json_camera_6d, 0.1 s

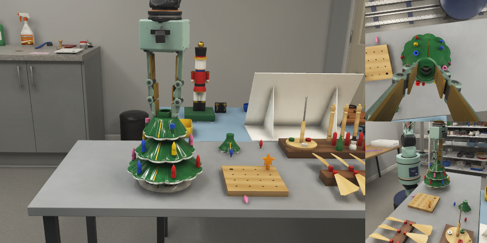R -49 -40 1049, -1 95 30, -97 -9 24, 44. Base. Camera 513, 1 -95 -30
{"arm": {"position": [-0.049, -0.040, 1.049], "rotation": [-0.250, 0.287, -0.925, -0.968, -0.085, 0.236], "gripper": 0.044}, "base": [0.000, 0.000, 0.000]}

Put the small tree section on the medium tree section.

{"arm": {"position": [-0.049, -0.035, 1.051], "rotation": [-0.250, 0.289, -0.924, -0.968, -0.084, 0.236], "gripper": 0.034}, "base": [0.000, 0.000, 0.000]}
